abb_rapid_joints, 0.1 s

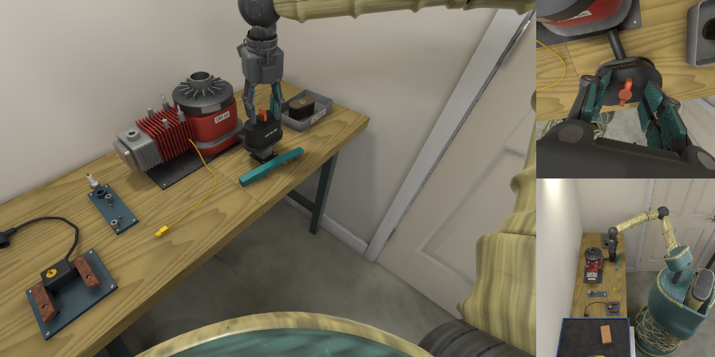R joints 130 43 59 110 -64 -80 -126, 678 -177 147, 0 0 -100, 5 -100 0, 51. Torso joints 412. Base. Camera 127 -24 501, 66 -20 -72, -29 -96 0
MoveAbsJ [130.1,43.4,59.5,110.0,-63.9,-80.3,-126.0], vmax, fine, tool0;
g_MoveTo 51.2;
Set_torso [412.3];
Set_base [0.0,0.0,0.0];

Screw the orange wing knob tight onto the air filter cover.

g_MoveTo 11.2;
